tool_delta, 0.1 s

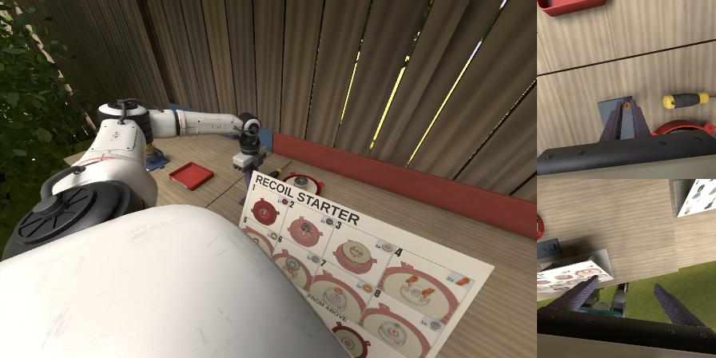R 363 155 7, 0 100 0, 59 0 -81, 128. L -65 479 537, -2 100 0, 58 1 82, 19. Base. Head 54 39. Camera 519, 0 63 77, 100 0 0

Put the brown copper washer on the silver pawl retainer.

R500500500 L493506474500500500496 B500500500
